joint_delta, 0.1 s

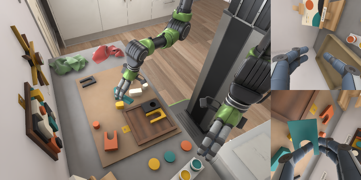R joints -25 5 99 -10 -100 -14, 557 -23 908, 62 29 -73, 53 53 66, 8, tips 0 -13 145, 12 12 146, -12 12 147. L joints 25 -10 140 0 -111 0, 459 397 1083, 78 36 -51, -46 -21 -86, 36, tips 0 27 145, 12 -26 147, -12 -26 147. Torso joints 697. Base. Camera 700 478 1542, -27 -60 -76, -91 42 -1

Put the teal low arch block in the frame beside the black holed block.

R437594401390384312492t500509496i500494498m500493498 L501500500501500499501t500500500i500500500m500500500 B500500500
